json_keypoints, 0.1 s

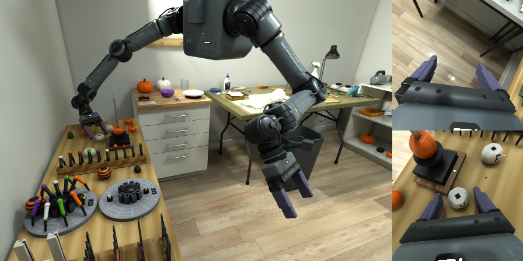R 490 -344 776, -16 70 -69, 97 23 0, 74. L 236 631 899, -9 64 -77, 99 14 0, 94. Base. Camera 715 817 1297, -55 -72 -42, -80 60 2
{"right": {"points": [509.8, -428.5, 859.7, 444.5, -355.2, 776.2, 535.8, -333.6, 776.4]}, "left": {"points": [247.0, 554.4, 991.3, 292.6, 638.7, 899.3, 179.7, 623.0, 899.5]}, "base": [0.0, 0.0, 0.000]}

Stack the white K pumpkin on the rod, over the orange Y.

{"right": {"points": [508.2, -422.8, 846.4, 455.5, -346.5, 763.0, 521.5, -331.0, 763.0]}, "left": {"points": [247.0, 554.3, 991.0, 292.7, 638.5, 899.0, 179.8, 622.8, 899.2]}, "base": [-0.1, -0.1, 0.000]}
